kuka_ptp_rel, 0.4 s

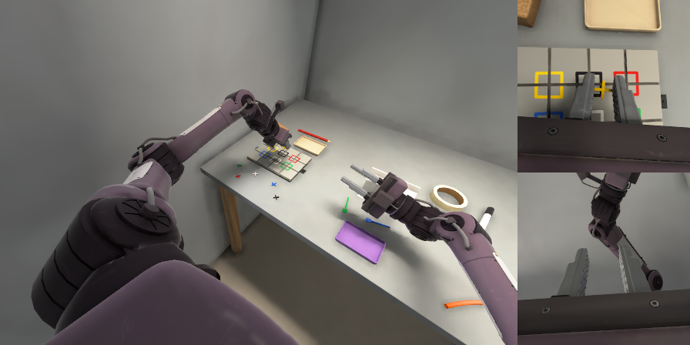R joints 60 0 -62 37 -42 59 145, 578 191 170, -13 97 21, -48 12 -87, 32. L joints 38 58 -23 70 -60 -20 75, 649 478 72, 61 -7 -79, 2 -99 10, 19. Torso joints 656. Camera 113 62 590, 49 51 -71, 72 -69 0

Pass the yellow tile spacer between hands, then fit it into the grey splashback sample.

R: PTP_REL {A1 -0.05, A2 0.01, A3 0.06, A4 0.15, A5 -0.03, A6 -0.14, A7 -0.03}
L: PTP_REL {A1 8.91, A2 -6.08, A3 -5.58, A4 -10.65, A5 -3.10, A6 -9.57, A7 -1.25}
L: GRIP(15.5)
